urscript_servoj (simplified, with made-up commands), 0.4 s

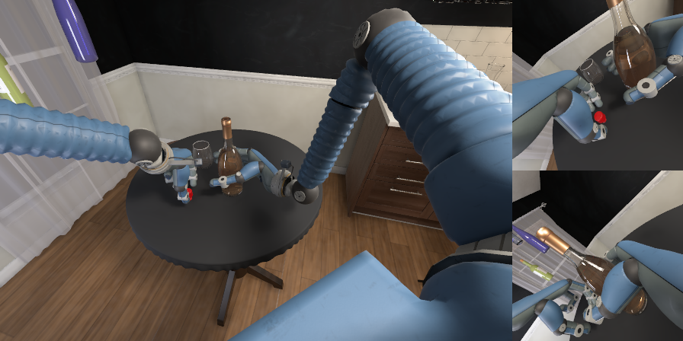R joints 110 30 5 113 -50 76 71, 700 -237 113, 45 88 -15, 89 -45 0, 118, tips 26 3 198, 37 147 199, 7 146 199, -22 148 193. L joints 109 4 52 90 65 39 -97, 716 -116 55, 1 0 -100, -91 41 -1, 55, tips 26 -34 198, 42 -115 199, 11 -115 199, -19 -65 106. Torso joints 331. Camera 98 -46 615, 67 -38 -64, -50 -87 0
right: servoj([1.9225, 0.5251, 0.0790, 1.9776, -0.8713, 1.3203, 1.2475])
right: rq_move(59)
right: set_thumb([0.026, 0.003, 0.198])
right: set_index([0.037, 0.147, 0.199])
right: set_middle([0.007, 0.146, 0.199])
right: set_ring([-0.022, 0.148, 0.193])
left: servoj([1.9038, 0.0685, 0.9067, 1.5787, 1.1388, 0.6722, -1.7017])
left: rq_move(164)
left: set_thumb([0.026, -0.034, 0.198])
left: set_index([0.042, -0.115, 0.199])
left: set_middle([0.011, -0.115, 0.199])
left: set_ring([-0.019, -0.065, 0.106])
set_torso([0.331])

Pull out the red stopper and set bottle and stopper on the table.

right: servoj([2.0151, 0.6357, -0.1039, 2.0111, -1.0471, 1.3563, 1.3288])
right: rq_move(60)
right: set_thumb([0.026, 0.002, 0.198])
left: servoj([2.0081, 0.0940, 0.9474, 1.6019, 1.3032, 0.6975, -1.8209])
left: rq_move(163)
left: set_ring([-0.019, -0.065, 0.107])
